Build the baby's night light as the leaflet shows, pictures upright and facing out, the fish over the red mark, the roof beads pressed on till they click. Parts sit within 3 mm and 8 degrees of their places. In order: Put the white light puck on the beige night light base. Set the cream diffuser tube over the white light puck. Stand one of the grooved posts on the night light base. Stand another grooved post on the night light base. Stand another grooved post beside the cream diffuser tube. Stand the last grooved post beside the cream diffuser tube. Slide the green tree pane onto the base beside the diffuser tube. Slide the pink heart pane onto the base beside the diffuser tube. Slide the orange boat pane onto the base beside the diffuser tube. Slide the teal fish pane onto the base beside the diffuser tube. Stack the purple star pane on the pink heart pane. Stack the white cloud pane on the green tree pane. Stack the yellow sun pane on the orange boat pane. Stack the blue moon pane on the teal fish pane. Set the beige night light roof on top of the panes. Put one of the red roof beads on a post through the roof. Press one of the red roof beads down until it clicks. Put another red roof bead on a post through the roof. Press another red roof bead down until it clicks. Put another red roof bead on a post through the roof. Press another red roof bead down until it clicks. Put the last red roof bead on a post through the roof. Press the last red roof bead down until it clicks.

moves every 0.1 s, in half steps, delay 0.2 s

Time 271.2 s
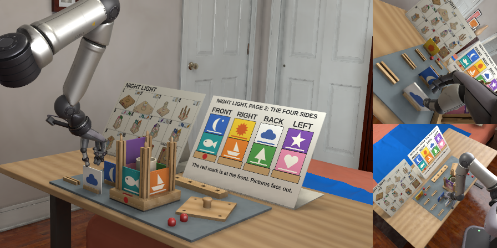C511 R436607629500600500568500573021t513523605i520556606m506556605r492533555e446495596

R500520502t500506500i500494500m500495500e516526502
R500526502i500494500m500495500e520536503
R500524502t500505500i500493500m500495500e520536501
R498516500t500505500i500493500m500495500e514526500
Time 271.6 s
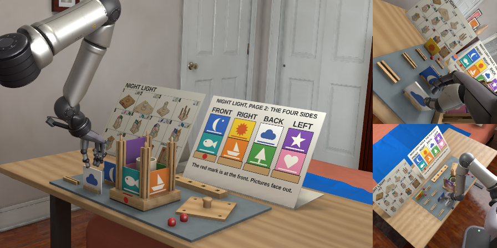C511 R436609628500600500568500573012t513527605i520552606m506552605r492533555e448498597

Rt500505500i500493499m500495500e508514499
R498502500t500505500i500495499m500495500
Rt500502499i500497499
Rt500506498i499496499m499499499
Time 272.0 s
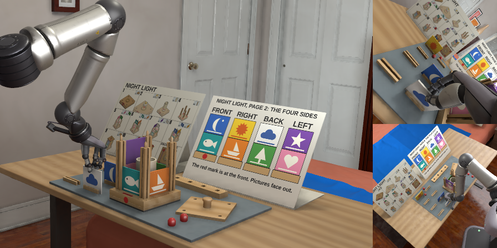C511 R436611629500600500568500573002t513531605i520545606m506547605r492533555e450501597

Rt501509496i499495498m499498498r500500498
hold
Rt501509497i498494498m500497499r500500497
hold
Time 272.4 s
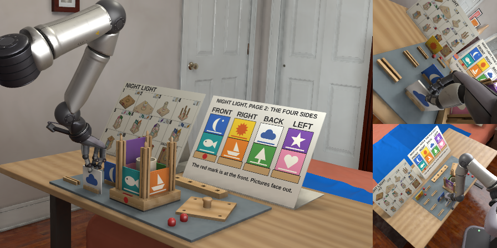C511 R436612629500600500568500573000t513532604i521544606m505545605r492534554e450501597

hold
R498480500r500500498e510490483
R498460500500504498500e519478468
R498434500500516498500e512460459
R498416500500534500500r500501498e495442463
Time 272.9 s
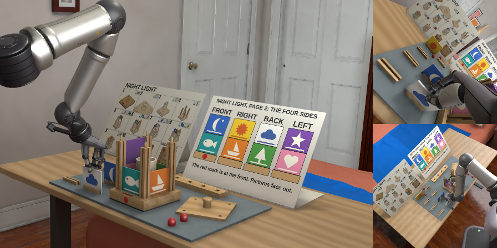C511 R436611629500600500568500573000t513532605i520544606m505545605r492534551e451501596

R502398502500554500500e479428463
R505384505500572500500e471422462
R509380505500584500500e469428461
R514382504500590500500i499495498r500501499e462432467
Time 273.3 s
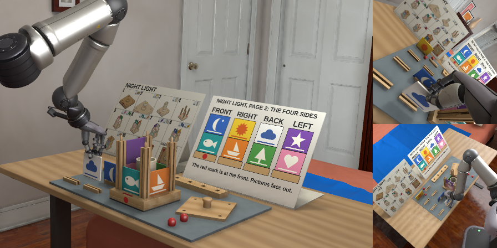C511 R436597629500600501581500558000t512532605i520544606m505545605r492534549e450489588

R519390507498592500500
R525400509498592500500
R531412512498592500500
R538426515500592500500e492492501
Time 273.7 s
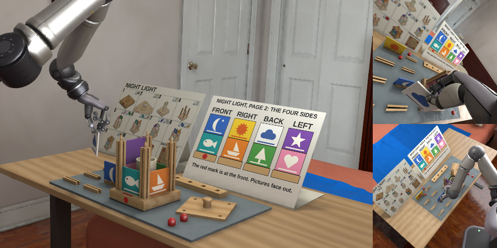C511 R439578630500600500599500512000t512532605i520543606m505545605r492535548e445480583

R548442517500592500500e498506512
R556456518500592500500e503518521
R562468517498592500500e505524525
R565474515500592500500e508528527
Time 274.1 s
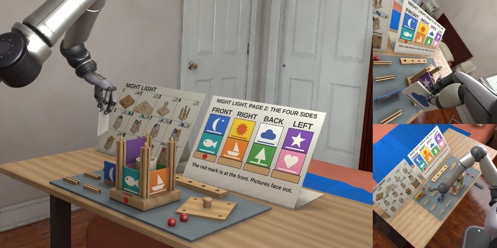C511 R445567632500600500594500466000t512532605i520543606m505545605r492535548e444479583

R565478509500592500500
R564478501500590500500e496520528
R564480493498590500500e484512530
R562478486500590498500e476506531
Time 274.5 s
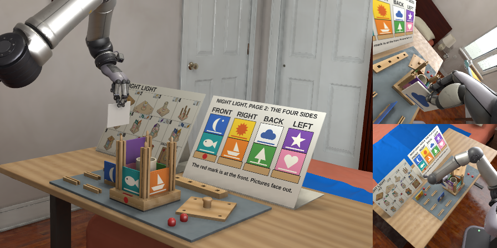C511 R456562635500600500564500423000t512532605i520543606m505545605r492535548e445483587

R559478480500590498500e478508529
R560476474500590498500e484512526
R559476466500590498500e493514521
R560476462500590498500e500518518
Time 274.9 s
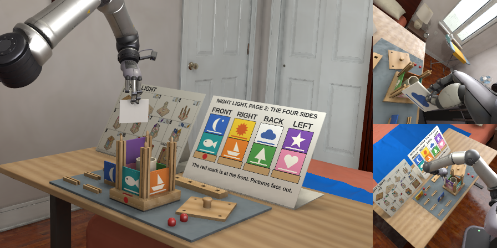C511 R468559632499600499511499401000t512532605i520543606m505545605r492535548e441485593

R556480459500588498500e506520515
R552486461500584500500e510526514
R545504466500574500500e514532514
R538524471500562500500e516538514
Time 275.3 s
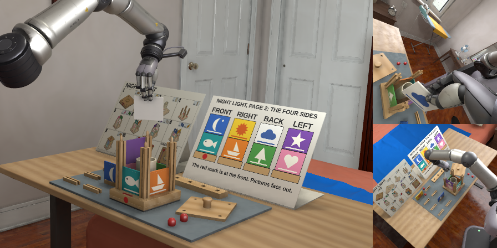C511 R477556627500600499467499406000t512532605i520543606m505545605r492535548e441487595

R525540481500540498500t502509498m500496498e509536519
R512546489e501532520
R501534496e496520518
R496518497500502500500e497510510
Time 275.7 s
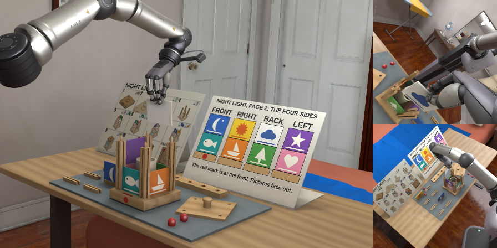C511 R484560622499600499433499425000t512532605i520543606m506545605r492535548e444494598

Re499504504
hold
R498498498
hold
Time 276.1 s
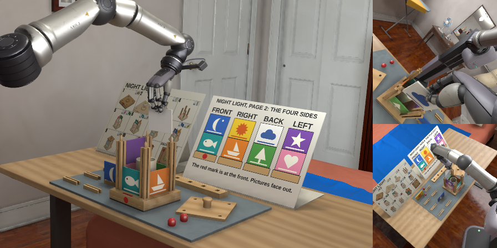C511 R484563622499600499432499427000t513532605i520544606m506545605r492535548e443495600

hold
R494508503489510492500e487518520
R489520507480520485500e467542548
R486528510476518481500e456552557
R486526512482510483500e461548549
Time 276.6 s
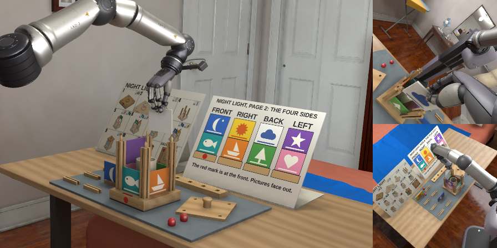C511 R484564622501600497430498428000t513532605i520544606m506545605r492535548e441498602

R486516510
R489508507500500500500
R494502501509500507500
R498500498514500514500
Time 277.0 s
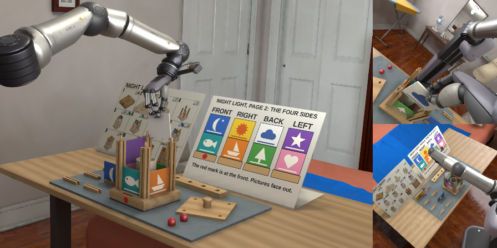C511 R483568624509599487426498433000t513532605i520544606m506545605r492535548e436503608

R503502494516500516500
R505506491514500516500
R508512487511500512500
R510514487
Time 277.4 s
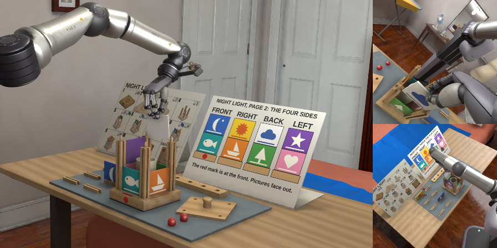C511 R482569624503600493426497433000t513532605i520544606m506545605r492535548e438503607

R505512491504500503500
hold
hold
R498498498
